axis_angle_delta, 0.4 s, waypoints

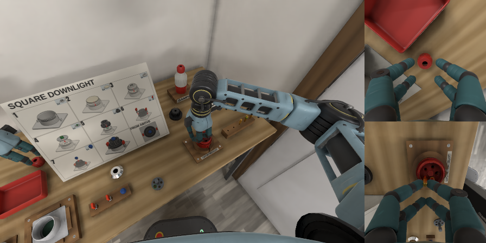R 417 -90 851, 0 0 -100, -91 -42 0, 3, tips 19 -10 131, 19 10 131, -19 7 130, -19 -5 130. L 406 517 824, 0 0 -100, 33 94 0, 35, tips 18 26 131, 19 -26 131, -19 -26 131, -19 26 131. Base. Head -6 53. Camera 127 -6 1324, 60 -6 -80, -10 -99 0

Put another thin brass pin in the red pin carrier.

right position: 0.2 -0.4 0.4; rotation: 0.41 -0.91 0.04 0.3; gripper: 1.2; thumb: 0.0 -0.6 0.0; index: 0.0 0.6 0.0; middle: 0.0 0.7 0.0; ring: 0.0 -0.7 0.0
left position: 0.0 0.0 0.1; rotation: -0.76 0.55 -0.36 0.3; gripper: 3.5; thumb: 0.0 0.0 0.0; index: 0.0 0.1 0.0; middle: 0.0 0.0 0.0; ring: 0.0 0.0 0.0
base: 0.0 0.0 0.0
